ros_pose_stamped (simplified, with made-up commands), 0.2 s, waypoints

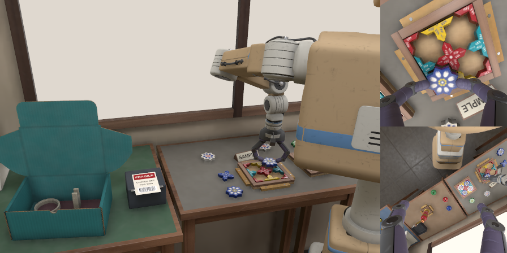R 343 -53 512, 0 0 -100, 0 100 0, 126, tips 0 -74 146, 0 74 147. L 312 319 32, 0 0 -100, -22 98 0, 43, tips 0 29 131, 0 -31 131. Base. Camera -889 173 732, 84 33 -43, 37 -93 1
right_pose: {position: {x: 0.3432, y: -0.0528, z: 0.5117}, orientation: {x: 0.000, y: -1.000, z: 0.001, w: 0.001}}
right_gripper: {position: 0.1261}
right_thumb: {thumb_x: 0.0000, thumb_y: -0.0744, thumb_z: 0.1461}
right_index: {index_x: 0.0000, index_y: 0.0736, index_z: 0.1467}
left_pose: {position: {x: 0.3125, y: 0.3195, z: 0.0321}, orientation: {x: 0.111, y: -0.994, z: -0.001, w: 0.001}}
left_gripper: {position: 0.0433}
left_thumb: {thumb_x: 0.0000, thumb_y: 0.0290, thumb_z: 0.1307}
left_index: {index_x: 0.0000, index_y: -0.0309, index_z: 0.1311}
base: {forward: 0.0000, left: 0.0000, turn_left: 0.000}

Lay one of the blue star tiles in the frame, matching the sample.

right_pose: {position: {x: 0.3431, y: -0.0527, z: 0.5117}, orientation: {x: 0.000, y: -1.000, z: 0.001, w: 0.000}}
left_pose: {position: {x: 0.3125, y: 0.3203, z: 0.0295}, orientation: {x: 0.112, y: -0.994, z: -0.001, w: 0.001}}
left_gripper: {position: 0.0285}
left_thumb: {thumb_x: 0.0000, thumb_y: 0.0216, thumb_z: 0.1277}
left_index: {index_x: 0.0000, index_y: -0.0205, index_z: 0.1271}
base: {forward: 0.0001, left: 0.0001, turn_left: 0.000}
